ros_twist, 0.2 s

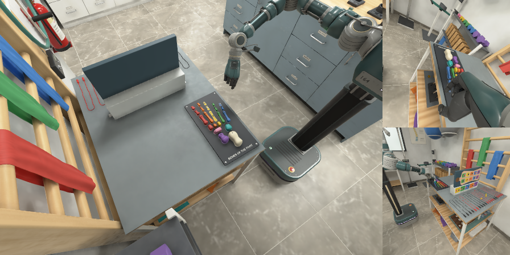R 403 -442 898, 0 0 -100, 68 74 0, 19, tips 15 24 124, 15 71 126, 6 43 74, -10 40 66, -22 39 59. Base. Camera 982 27 1692, -26 -41 -88, -83 56 -2

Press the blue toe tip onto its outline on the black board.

twist: {linear: {x: -0.003, y: 0.000, z: 0.001}, angular: {x: 0.00, y: 0.00, z: 0.00}}
gripper: {position: 0.019}
thumb: {thumb_x: 0.000, thumb_y: 0.000, thumb_z: 0.000}
index: {index_x: 0.000, index_y: 0.000, index_z: 0.000}
middle: {middle_x: 0.000, middle_y: 0.000, middle_z: 0.000}
ring: {ring_x: 0.000, ring_y: 0.000, ring_z: 0.000}
little: {little_x: 0.000, little_y: 0.000, little_z: 0.000}
cmd_vel: {linear: {x: -0.169, y: 0.055}, angular: {z: -0.57}}
